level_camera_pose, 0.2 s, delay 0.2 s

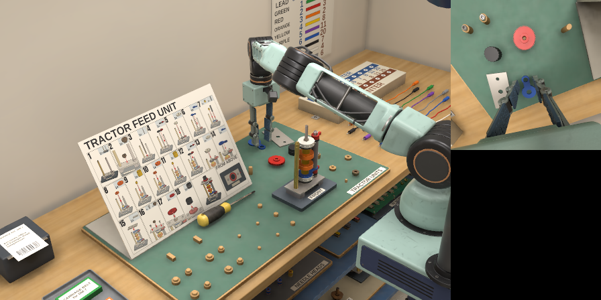R 77 896 1558, 0 100 -2, -81 -1 -58, 36. Base. Camera 1748, -2 52 86, 100 4 0
R519724640500600498419499442036 B500500500

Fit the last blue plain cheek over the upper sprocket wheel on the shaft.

R519725640500600499419499441036
